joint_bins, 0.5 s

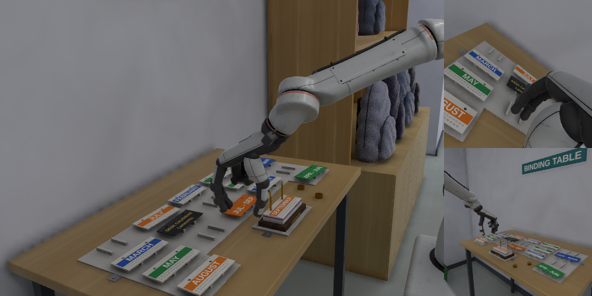R joints -30 -4 116 -43 46 40, 549 222 115, 0 0 -100, 100 -5 0, 64, tips 21 23 177, 34 109 178, 9 109 178, -14 57 94, -31 56 85. Torso joints 376. Base. Camera 137 1026 542, 47 -83 -30, -88 -48 -5

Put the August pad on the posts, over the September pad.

95 171 97 100 137 176 121 128 128 128 128 128 128 128 128 128 128 128 128 128 128 128 128 128 128 128
